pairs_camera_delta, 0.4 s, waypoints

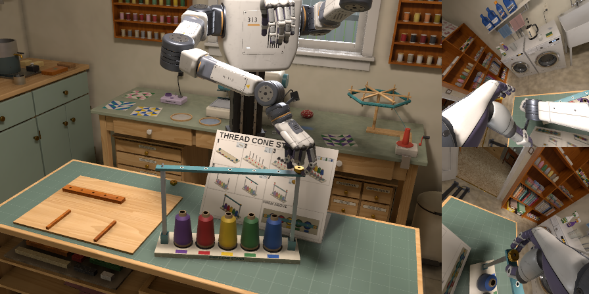R 215 57 1248, -3 91 40, 74 29 -61, 35, tips 15 22 124, 24 72 126, 6 72 125, -10 40 66, -21 39 59. L 130 -298 1194, -2 92 40, -16 -40 90, 96, tips 15 12 123, 21 -106 124, 4 -106 125, -13 -107 122, -28 -104 102. Base. Camera 840, 2 -92 -40

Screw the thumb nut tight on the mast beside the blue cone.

R: position x=+0 y=+0 z=-2 rotation rx=+0.8 ry=-29.8 rz=-13.4 thumb thumb_x=+0 thumb_y=+0 thumb_z=+0 index index_x=+0 index_y=+0 index_z=+0 middle middle_x=+0 middle_y=+0 middle_z=+0 little little_x=+0 little_y=+0 little_z=+0 | L: position x=+0 y=+0 z=+0 | base forward=+0 left=+0 turn_left=+0.0
